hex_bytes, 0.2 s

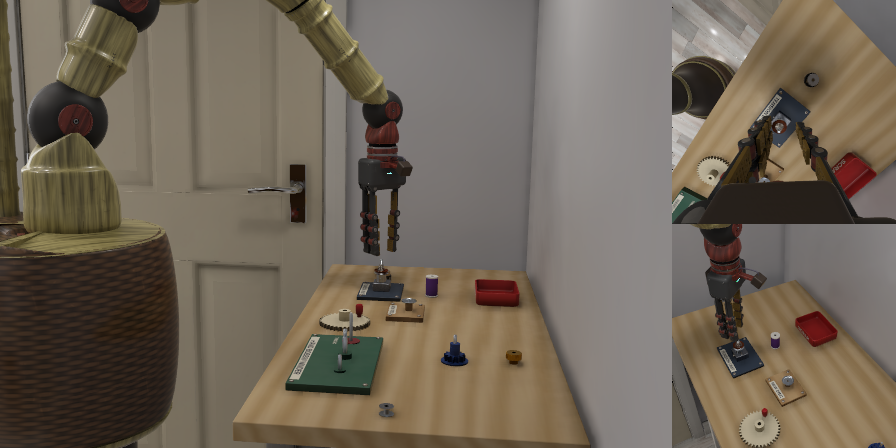R 98 348 1670, 1 100 1, 84 -1 54, 39. Base. Camera 453, 0 18 98, 100 0 0

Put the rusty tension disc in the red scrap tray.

7917AA8857EE80A9B7B3B800800800
